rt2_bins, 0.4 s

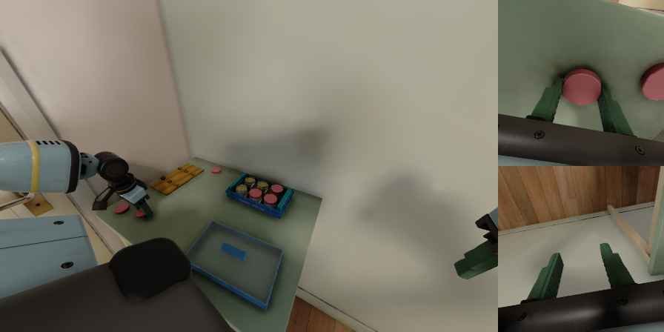R 496 -127 542, 14 4 -99, -24 97 0, 50. L 250 626 345, 14 3 -99, -21 98 0, 46. Base. Head 41 32. Camera 181 59 801, 64 56 -53, 66 -75 0

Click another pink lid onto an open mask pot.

0 128 128 128 128 128 128 140 153 111 173 128 128 128 170 128 128 128 128 128
